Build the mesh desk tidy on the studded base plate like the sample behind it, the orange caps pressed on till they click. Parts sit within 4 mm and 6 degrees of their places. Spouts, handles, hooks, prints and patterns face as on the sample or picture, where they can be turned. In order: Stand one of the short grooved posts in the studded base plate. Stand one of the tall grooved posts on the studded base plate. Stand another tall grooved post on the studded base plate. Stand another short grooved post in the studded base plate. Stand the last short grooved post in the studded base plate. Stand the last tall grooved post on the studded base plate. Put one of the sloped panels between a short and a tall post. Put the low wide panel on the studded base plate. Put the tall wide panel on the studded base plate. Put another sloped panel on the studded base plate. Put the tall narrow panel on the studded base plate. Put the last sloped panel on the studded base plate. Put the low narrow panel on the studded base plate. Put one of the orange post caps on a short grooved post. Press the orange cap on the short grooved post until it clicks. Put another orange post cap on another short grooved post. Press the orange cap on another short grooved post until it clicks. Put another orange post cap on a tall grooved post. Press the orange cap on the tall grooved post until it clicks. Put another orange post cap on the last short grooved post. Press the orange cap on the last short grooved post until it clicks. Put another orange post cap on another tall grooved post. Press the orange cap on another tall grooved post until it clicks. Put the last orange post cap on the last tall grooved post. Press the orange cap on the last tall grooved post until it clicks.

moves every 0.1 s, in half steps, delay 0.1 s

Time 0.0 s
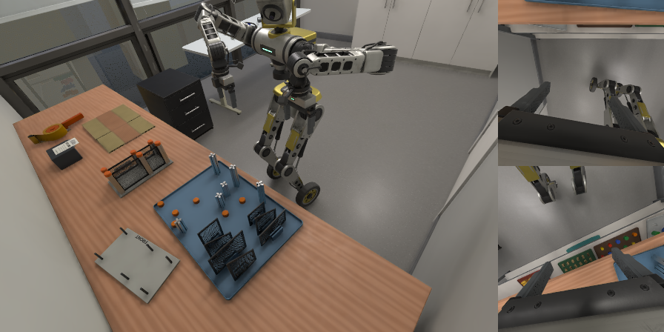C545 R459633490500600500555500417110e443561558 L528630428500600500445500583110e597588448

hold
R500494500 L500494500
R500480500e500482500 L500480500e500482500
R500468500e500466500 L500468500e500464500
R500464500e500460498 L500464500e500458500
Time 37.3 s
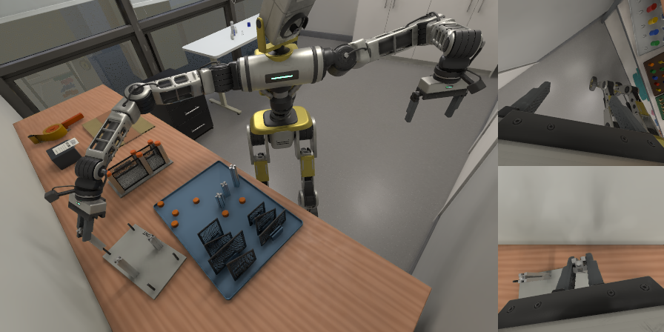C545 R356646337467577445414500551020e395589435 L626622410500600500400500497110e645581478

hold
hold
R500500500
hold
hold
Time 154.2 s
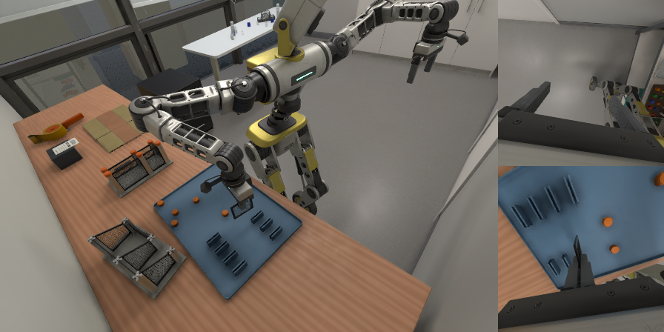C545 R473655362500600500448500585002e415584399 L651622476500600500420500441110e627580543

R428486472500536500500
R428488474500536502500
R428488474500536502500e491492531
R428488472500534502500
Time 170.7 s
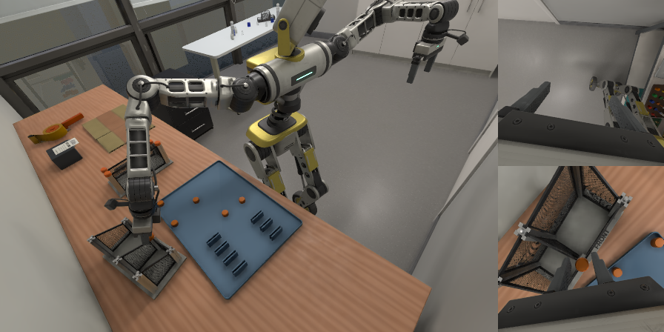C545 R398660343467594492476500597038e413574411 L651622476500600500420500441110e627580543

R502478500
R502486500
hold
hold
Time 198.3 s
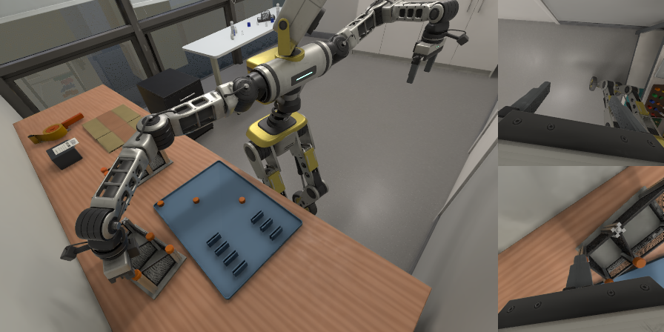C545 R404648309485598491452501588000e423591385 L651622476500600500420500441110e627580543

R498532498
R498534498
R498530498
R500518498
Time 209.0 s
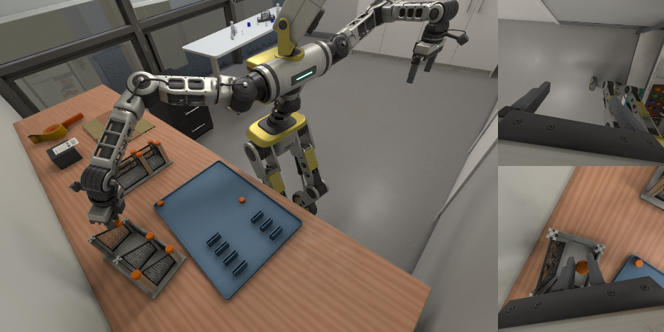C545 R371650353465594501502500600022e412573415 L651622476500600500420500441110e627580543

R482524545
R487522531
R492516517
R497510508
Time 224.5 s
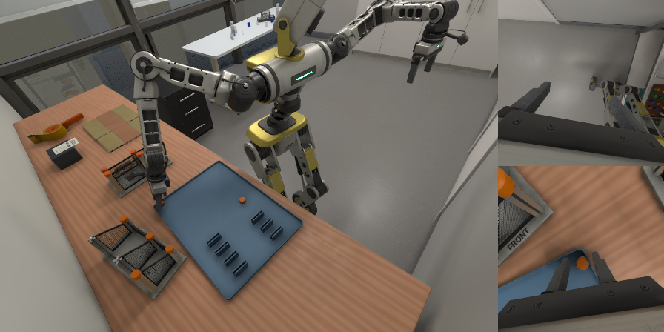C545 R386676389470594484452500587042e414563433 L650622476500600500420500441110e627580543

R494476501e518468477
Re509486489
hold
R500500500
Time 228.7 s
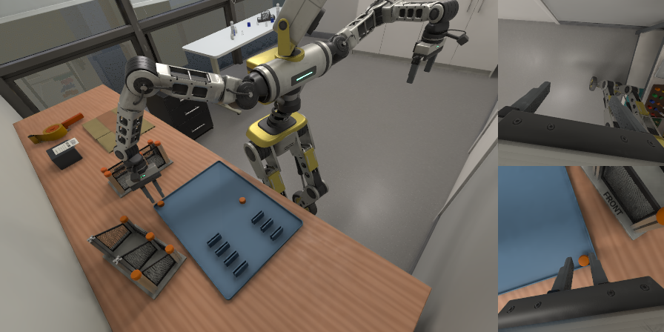C545 R390670388521594474421501438029e421559405 L651622476500600500420500441110e627580543

R504504502500464500500e502516476
R504504502500468500500e504516476
R502504502500474500500
R500504500500480500500e502514482
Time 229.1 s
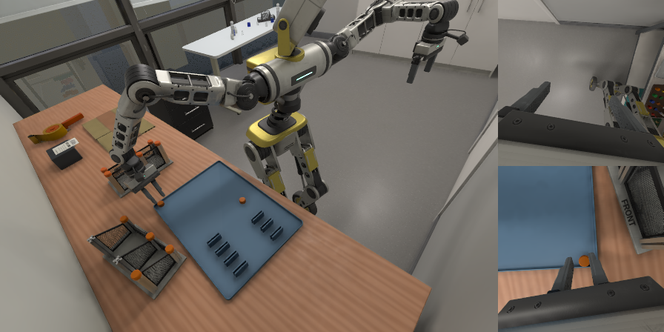C545 R391670389527594480440501420029e422563400 L651622476500600500420500441110e627580543

R502504500498486500500
R502504500500492500500e503508486
R500502500e503508488
R498502500500500500500
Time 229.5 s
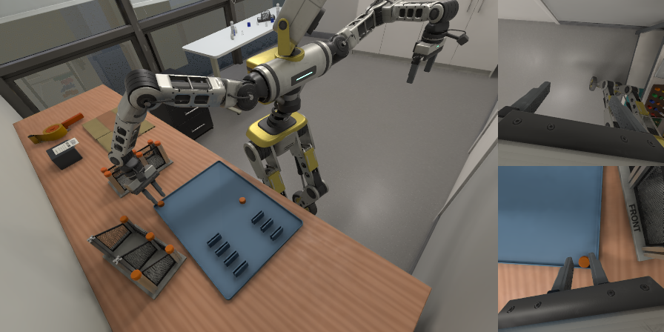C545 R391671389529594482447501415029e422565397 L651622476500600500420500441110e627580543

hold
hold
hold
R500510500
R498520498
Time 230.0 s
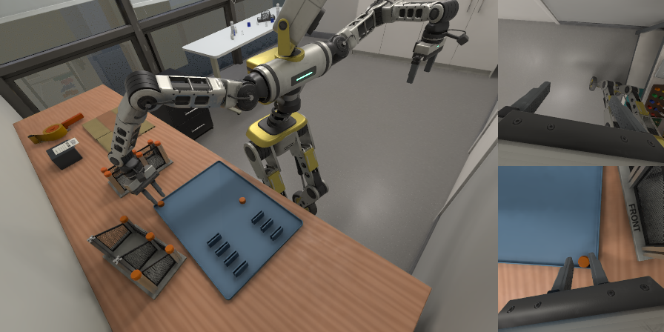C545 R391671389529594482447500415029e422565396 L651622476500600500420500441110e627580543

R498528498
R498528498
R500524498
R500516500
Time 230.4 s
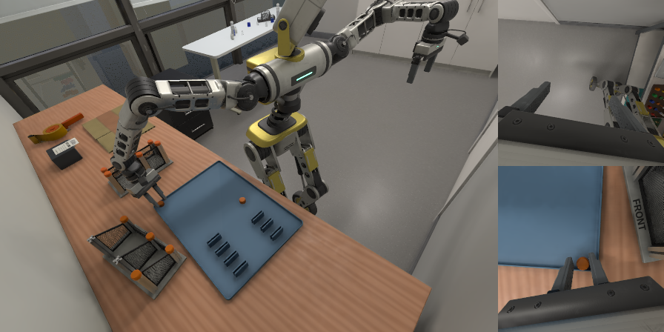C545 R391677389529594482447500415029e421570395 L651622476500600500420500441110e627580543

hold
hold
R500500500500500500471
hold
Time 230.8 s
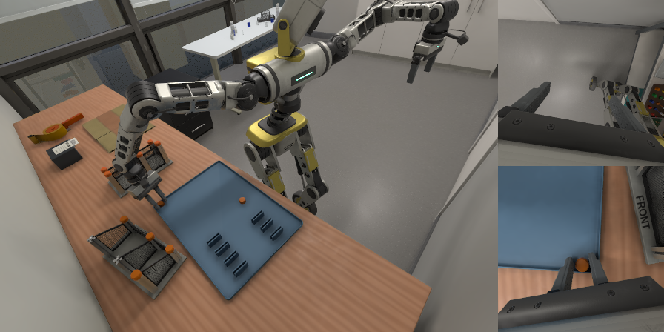C545 R390679389529594482447500415029e420571395 L651622476500600500420500441110e627580543

hold
hold
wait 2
R500488500
R500474498
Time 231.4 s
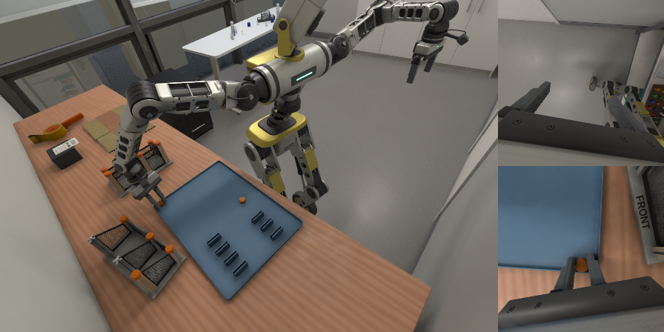C545 R391678389529594482447500415023e420571395 L651622476500600500420500441110e627580543

R499458488500504500500
R498450474500508500500
R498444452500516500500
R498442430500522500500
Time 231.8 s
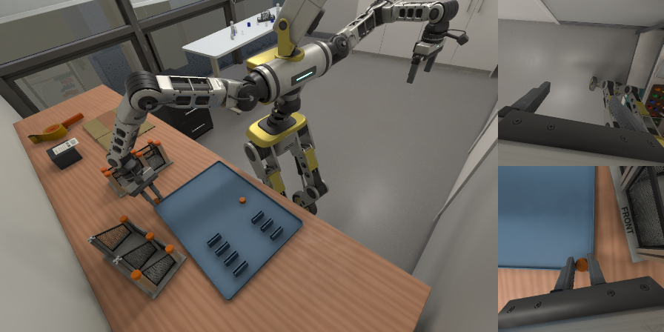C545 R390669385528594481443500418023e423565395 L651622476500600500420500441110e627580543

R498444413500526500500
R496448405500530500500e525474486
R497452401498532500500
R495456399498532500500
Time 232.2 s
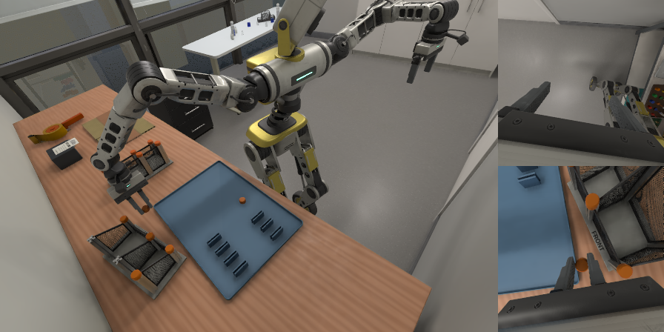C545 R390657366524594476428501431023e429559392 L651622476500600500420500441110e627580543

R497460397500532500500
R497462395500534500500
R495466395498534500500
R495470397498534500500
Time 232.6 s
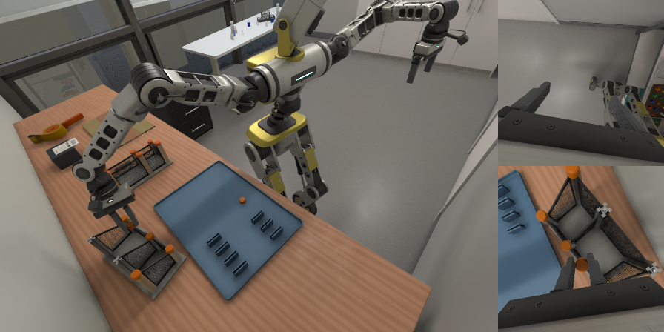C545 R389649344517594471413500450023e434558386 L651622476500600500420500441110e627580543

R496478407500532500500
R497484419500528500500
R498492436498522500500
R496498451498516500500
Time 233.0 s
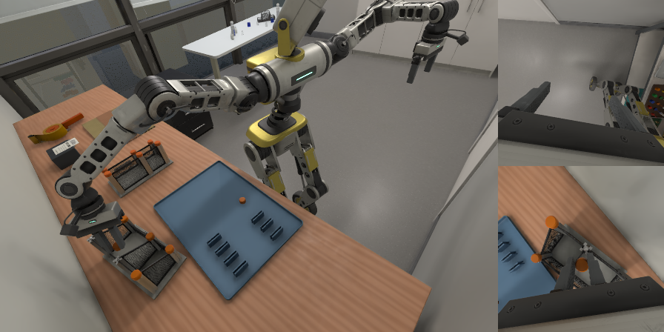C545 R388644325510594468405500470023e437563379 L651622476500600500420500441110e627580543

R496504472
R499506486500504500500
hold
hold
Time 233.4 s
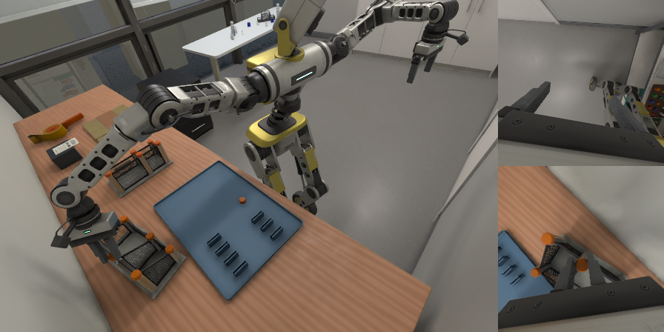C545 R388645319509594467403501476023e437567376 L651622476500600500420500441110e627580543

hold
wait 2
R498508502500500502500
R496514502
R496516502
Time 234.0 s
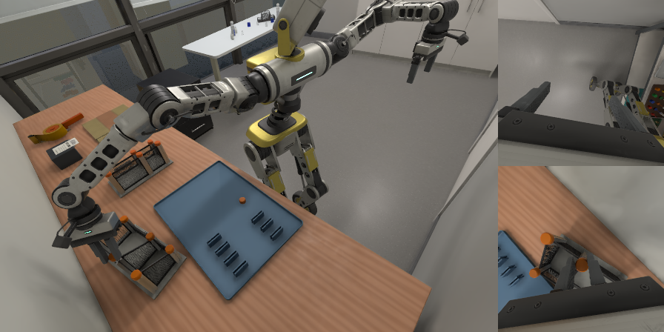C545 R387646319508594467403500476023e437567376 L651622476500600500420500441110e627580543

R498512500
R500510500
R500510500
R500510500
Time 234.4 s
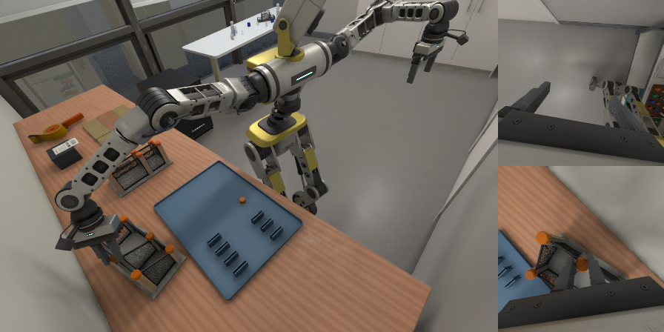C545 R387649319508594467403500476023e437569376 L651622476500600500420500441110e627580543

R500508500
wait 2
R500502500
R500500500500500500514
hold
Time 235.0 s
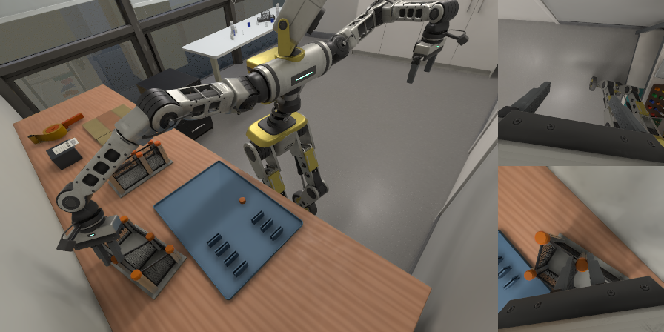C545 R387650319508594467403500476023e437569376 L651622476500600500420500441110e627580543

hold
hold
R500496500
R500486500
R500478502
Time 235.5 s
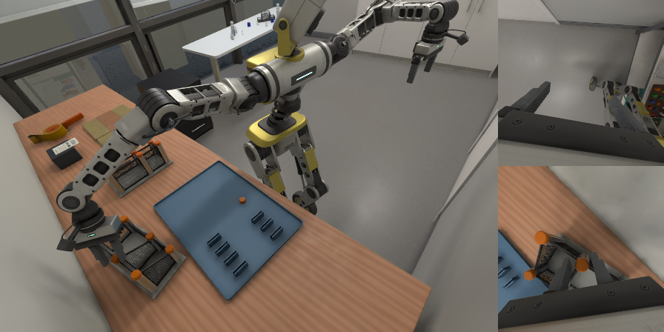C545 R387649319508594467403499476037e437569376 L651622476500600500420500441110e627580543

R500478504
R500484504
hold
R500500502
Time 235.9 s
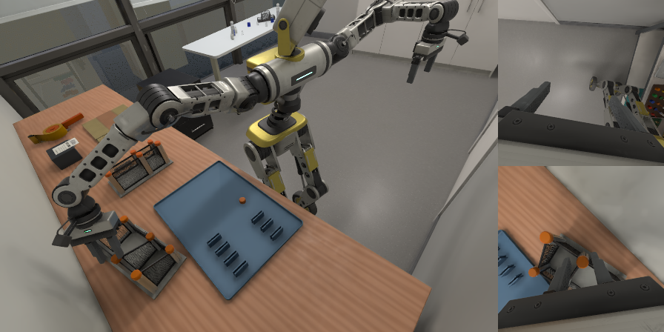C545 R387645320508594467403499476037e438567376 L651622476500600500420500441110e627580543

R500502502500500500463
hold
hold
hold
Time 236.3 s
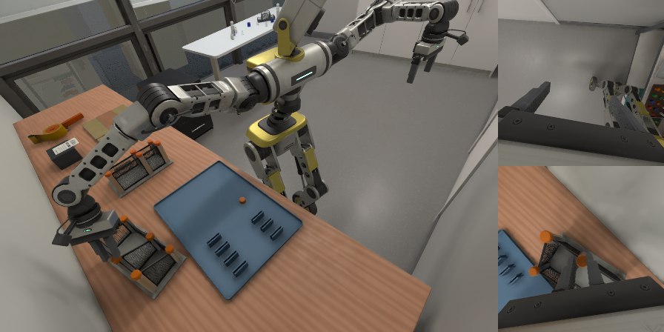C545 R387645320508594467403499476005e438566377 L651622476500600500420500441110e627580543

R500502498
R500506500
R500510500
R500512500
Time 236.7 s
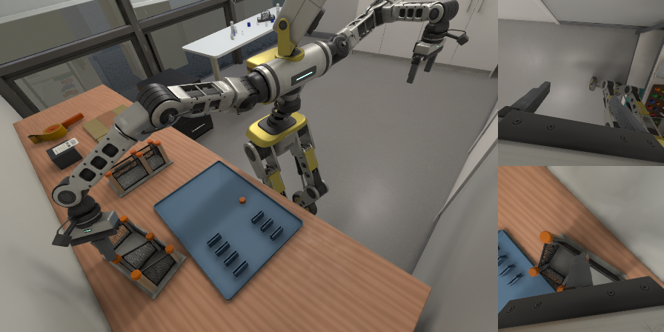C545 R387646320508594467403499476000e438567376 L651622476500600500420500441110e627580543

R498510500
hold
hold
R500506500
hold
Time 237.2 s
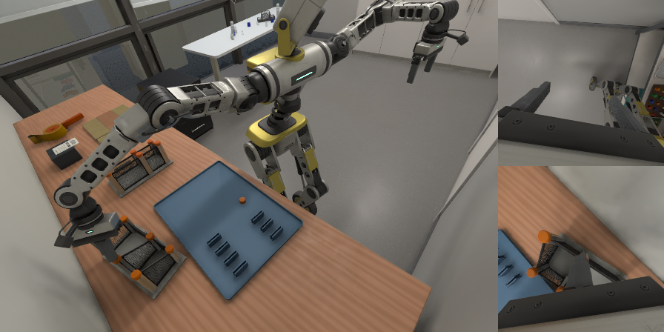C545 R387647320508594467403499476000e437568376 L651622476500600500420500441110e627580543

hold
R500516498e492508501
R500528496e490514503
R500532498
R500536498
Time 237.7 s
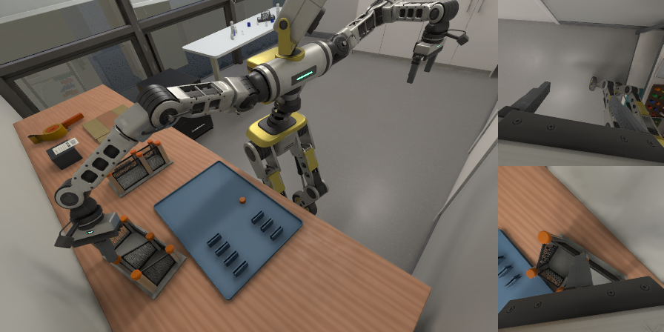C545 R387647320507594466403498476000e436568377 L651623477500600500420500441110e627580543

hold
R498532500
R498520502
R498506504
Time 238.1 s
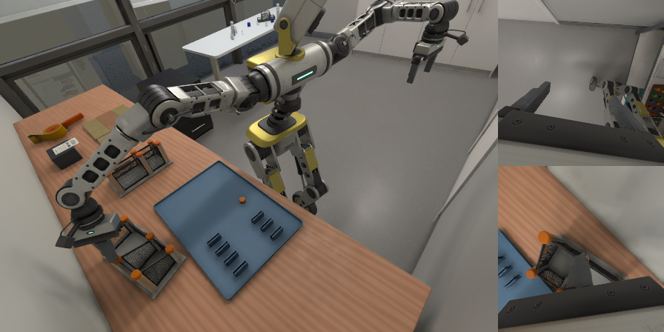C545 R387647320507594466403498476000e436568377 L651623477500600500420500441110e627580543

R498502504
hold
hold
hold
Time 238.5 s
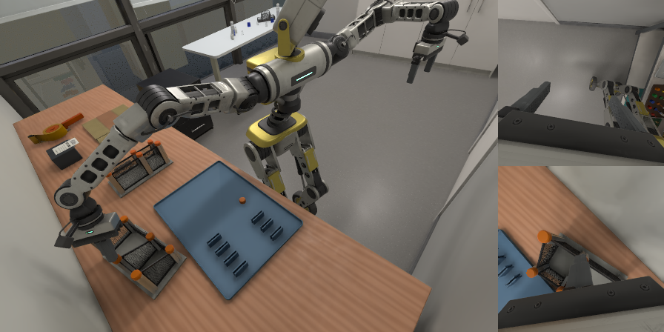C545 R387647320508594467403499476000e437568377 L651622476500600500420500441110e627580543

R500498500
R500490500500500500540
R500474500500500500540
R502464502500498500533
R519470512500490500500
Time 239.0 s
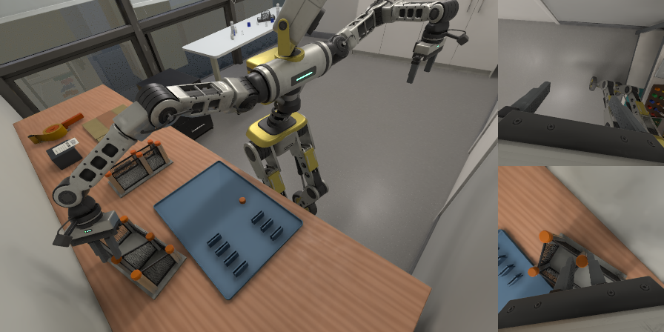C545 R387645320508594467403499476039e437566377 L650622476500600500420500441110e627580543

R538482525498482500500
R555494541496474498500
R566502550496468498500
R572508554498466498500e513446533
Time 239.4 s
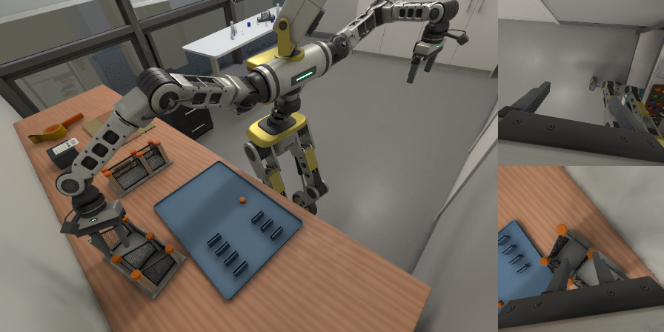C545 R394640325512593466407499464042e441557380 L651622476500600500420500441110e627580543

R575512555498464498500
R577514557496462498500
R577516559496462498500
R577516559498462496500
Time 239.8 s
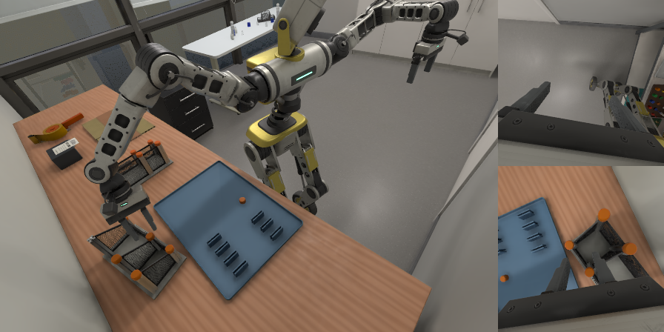C545 R410643337522592469419499441042e443547387 L651622476500600500420500441110e627580543

R577518559498462496500
R577520559498462496500e495482532
R577520559498462496500e493486530
R577522559498460496500e503488514
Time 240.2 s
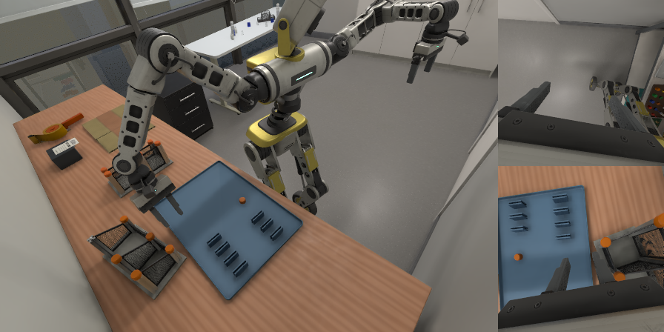C545 R427647350532591474439499421042e444541394 L651622476500600500420500441110e627580543

R577524559498462496500e510492503
R577526559500462496500e504496502
R575526561501462494500
R575528561501462494500e496502498
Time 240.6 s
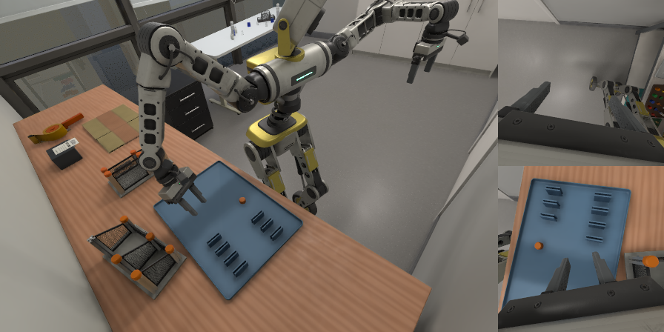C545 R443652362541590484464499407042e445539396 L651622476500600500420500441110e627580543

R575532561500462496500e501508488
R575534561500462496500e495514486
R573538561501464494500e490520479
R566540554500468496500e489528471
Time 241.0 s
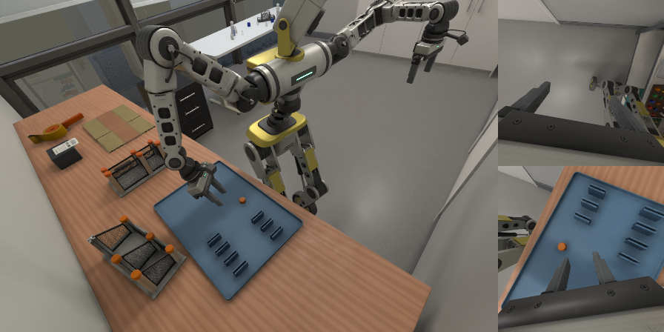C545 R460658375547588496491500400042e444540395 L651622476500600500420500441110e627580543

R556542545500472496500e489534467
R539540534500480498500e489538467
R524534522500488498500
R511524511500494498500
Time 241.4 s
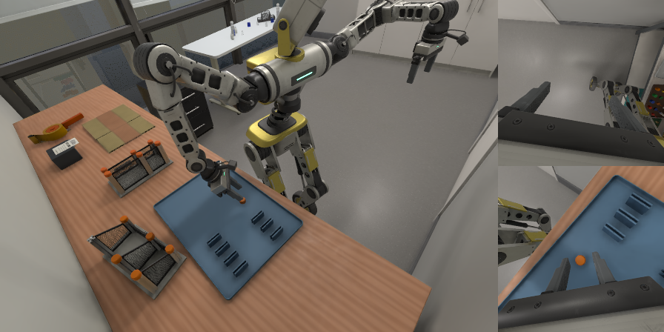C545 R472667385549587506512500401042e441548389 L651622476500600500420500441110e627580543

R504516504
hold
hold
hold
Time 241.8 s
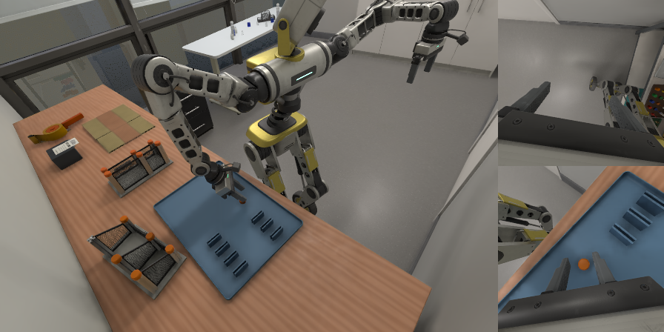C545 R473671387549587507515500401042e438552387 L651622476500600500420500441110e627580543

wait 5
R500500498
R500500498500498500500
hold
hold
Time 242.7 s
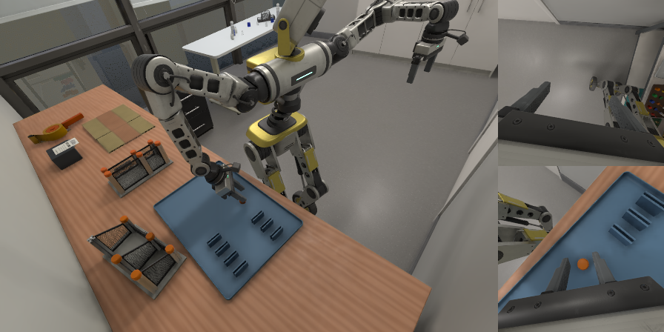C545 R473671386549587508515500401042e439552387 L651622476500600500420500441110e627580543

R498510500
R498520500500502500500
R498528500e491528485
R498530500e491530483
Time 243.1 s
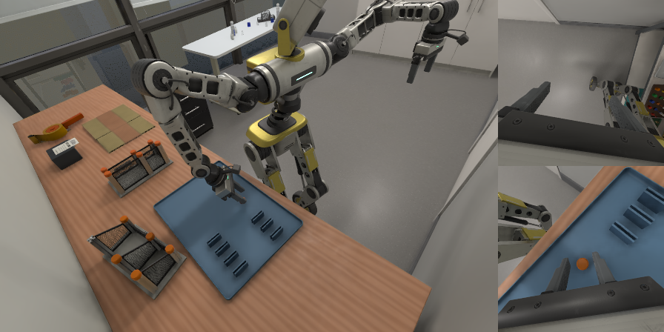C545 R473674386549587507515500401042e437554386 L651622476500600500420500441110e627580543

R498524500e489524489
R500516500e490516495
R500508500e494508499
hold
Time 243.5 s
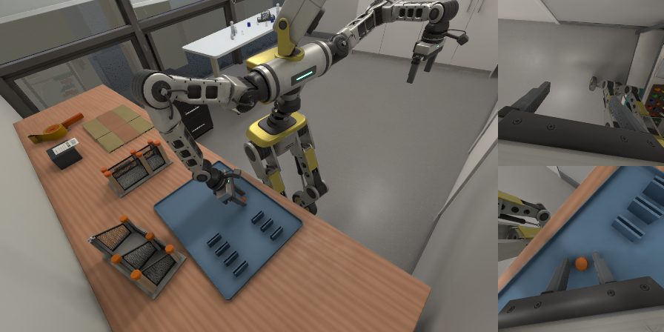C545 R473678386549587507515500401042e435559383 L650622476500600500420500441110e627580543

hold
R500500500500500500460
R500500500500500500460
R500500500500500500475
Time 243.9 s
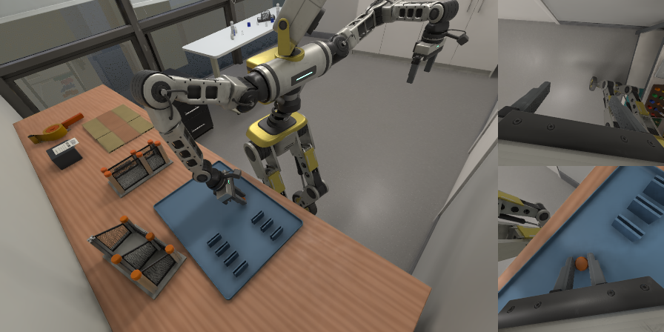C545 R473678386549587507515500401024e435559384 L651622476500600500420500441110e627580543

hold
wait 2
R498484500
R492466495500504500500
R473454488500514500500
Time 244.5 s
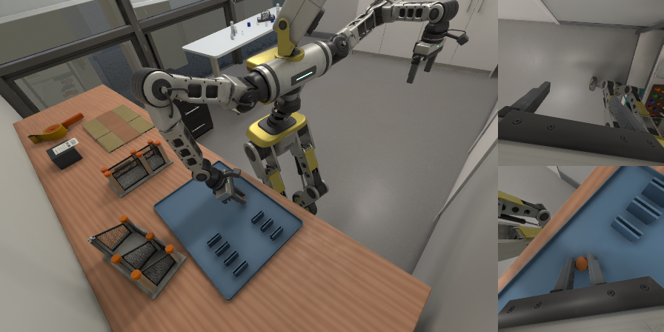C545 R472676386549587507514500401024e436558384 L650622476500600500420500441110e627580543

R452448478500522500500
R431450468500530500500
R419454463500536500500
R413462460500538500500e509478517
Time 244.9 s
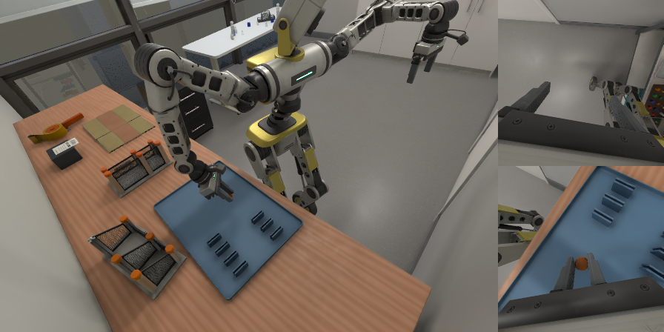C545 R461665381550587498496500400024e442547388 L651622476500600500420500441110e627580543

R411466460500538500500
R411470460500540500500
R411474460500540500500
R413476460500538500500
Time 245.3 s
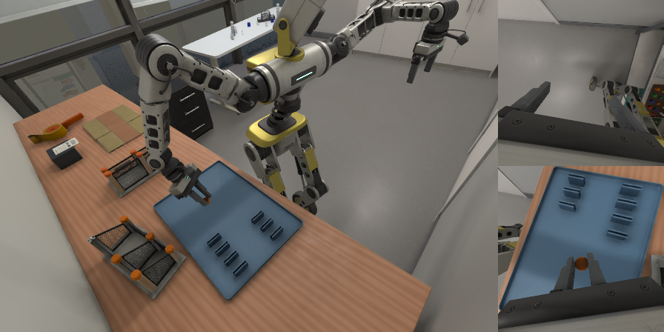C545 R442658372547587484467500405024e443544390 L651622476500600500420500441110e627580543

R411478462500538500500
R411478462500540502500
R411480462500540502500
R409480460500540502500
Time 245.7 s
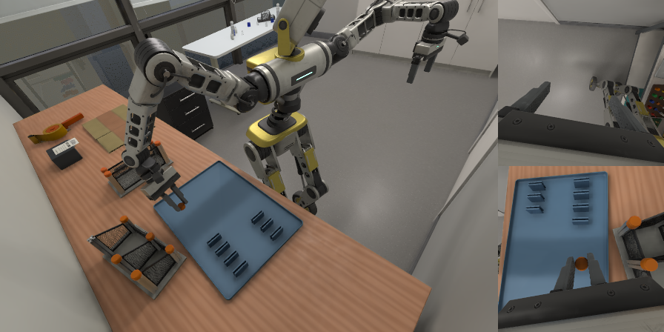C545 R422653364540587471442500419024e442546389 L651622476500600500420500441110e627580543

R409482460500538500500
R411482462498538500500
R409484462498540500500e478524500
R409484462500540502500e478526498
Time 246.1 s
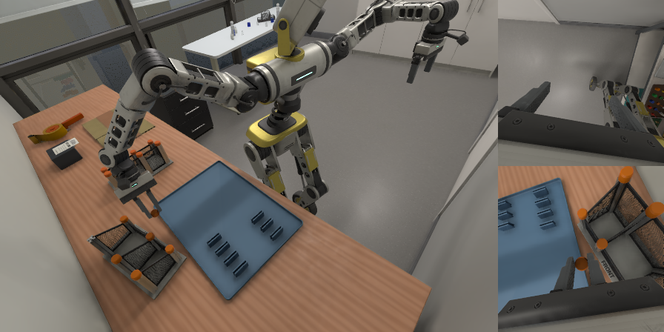C545 R403649356531587461421500439024e438551388 L651622476500600500420500441110e627580543

R409484462500538502500
R409486464500538502500
R409488464498540500500
R409490464498540500500
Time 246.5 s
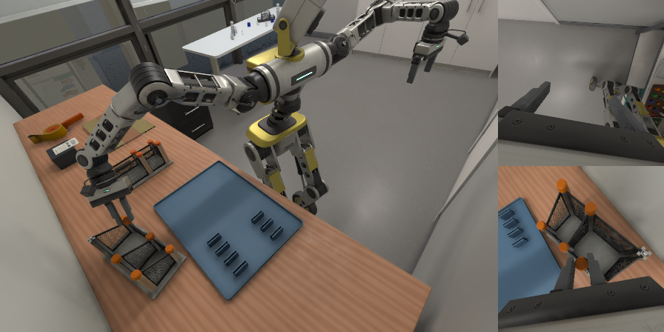C545 R383646348518587454407500464024e433558386 L651622476500600500420500441110e627580543

R409490464500540502500
R416492469500536502500
R426496471500532502500
R442500479500524502500
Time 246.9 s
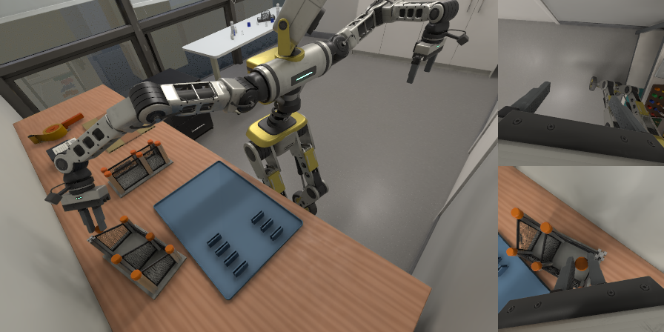C545 R365644341505587451400500490024e428569385 L651622476500600500420500441110e627580543

R457502484500518502500
R475504492498512500500
R488506495
R496504498500502500500
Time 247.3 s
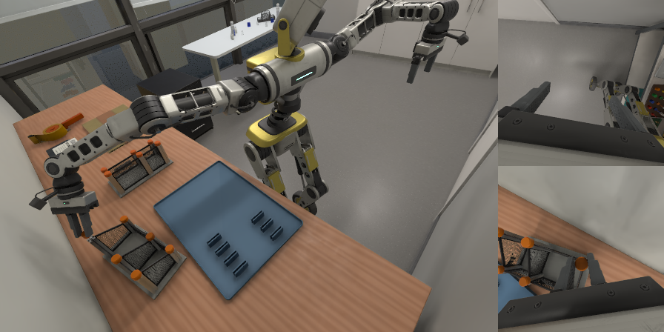C545 R357644338499587450400500502024e424577386 L651622476500600500420500441110e627580543

hold
hold
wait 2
R498508502
R498518502
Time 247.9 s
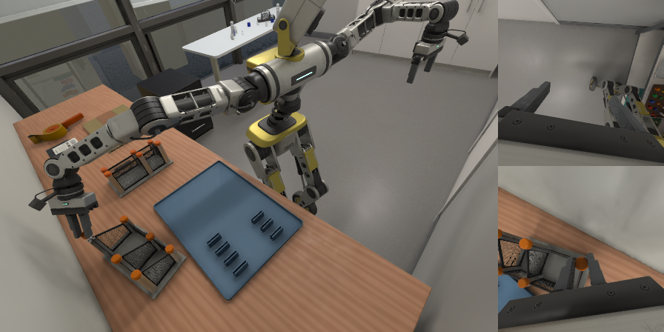C545 R357645338498587450400500503024e424578386 L651622476500600500420500441110e627580543

R498520502
R500514500
R500510500
R500508500
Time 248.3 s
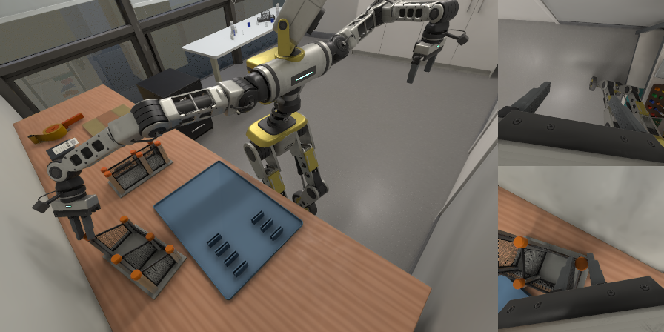C545 R356648338498587450400500503024e424580386 L651622476500600500420500441110e627580543

R500508500
R500508500
hold
hold
